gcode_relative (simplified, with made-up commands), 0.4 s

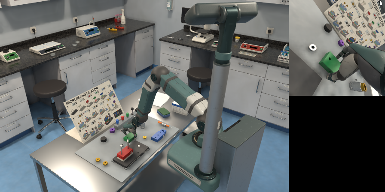R 638 4 33, 4 -17 -98, 97 23 0, 43, tips 15 7 124, 15 87 126, 6 43 74. Base. Camera -471 875 1125, 65 -58 -49, -67 -74 0

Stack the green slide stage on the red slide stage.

G91 G1 X0.2 Y0.0 Z-4.2 A0.0 B0.0 C0.0 S38.2
M100 (thumb) 0.0 4.9 0.0
M100 (index) 0.0 -3.9 0.0
